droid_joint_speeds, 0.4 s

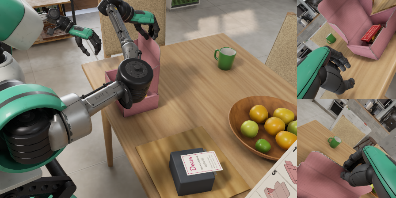R joints 97 0 -74 74 29 -96 76, 627 86 1030, 27 -6 -96, 94 -21 28, 0, tips 15 41 124, 20 54 125, 4 53 126, -13 54 122, -28 53 109. L joints 8 72 0 100 113 -51 -53, 512 343 867, 21 -23 -95, -63 71 -31, 26, tips 15 -26 124, 21 -67 125, 4 -68 126, -13 -68 122, -27 -70 109. Torso joints 200. Base. Camera -19 -704 1591, 49 58 -65, 78 -62 3

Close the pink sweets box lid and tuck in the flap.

[-0.01, 0.11, -0.37, 0.51, -0.52, -0.11, 0.40, 1.00, 0.000, -0.002, 0.003, 0.000, -0.003, 0.000, 0.000, 0.000, 0.000, 0.000, 0.000, 0.000, 0.000, 0.000, 0.000, -0.01, 0.00, 0.01, 0.00, 0.00, 0.00, 0.00, 0.73, 0.000, 0.000, 0.000, 0.000, 0.000, 0.000, 0.000, 0.000, 0.000, 0.000, 0.000, 0.000, 0.000, 0.000, 0.000, -0.002, 0.000, 0.000, 0.000]
